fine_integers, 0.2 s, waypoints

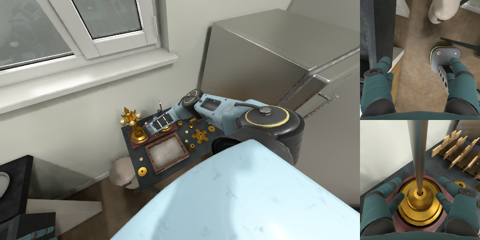R 545 -299 75, 42 -65 -63, -84 -54 0, 69, tips 18 -43 131, 19 43 131, -19 42 131, -19 -42 131. L 339 394 209, 0 0 -100, 0 -100 0, 112, tips 19 66 131, 19 -66 131, -19 -66 131, -19 66 131. Base. Head -43 55. Camera 106 -48 765, 42 -39 -82, -68 -73 0
54536,-29950,7475,22061,-12006,10555,6927,1849,-4266,13106,1857,4281,13124,-1857,4207,13103,-1857,-4235,13108,33878,39390,20947,31397,0,-33,11170,1857,6612,13103,1857,-6615,13100,-1857,-6615,13100,-1857,6615,13100,0,0,0,-7484,9571

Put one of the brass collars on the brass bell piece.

54047,-29263,7674,22063,-12006,10551,6938,1849,-4244,13091,1857,4321,13122,-1857,4235,13120,-1857,-4245,13124,33897,39373,20948,31405,0,-17,11170,1857,6612,13103,1857,-6615,13100,-1857,-6615,13100,-1857,6615,13100,-3,-6,-1,-7480,9573
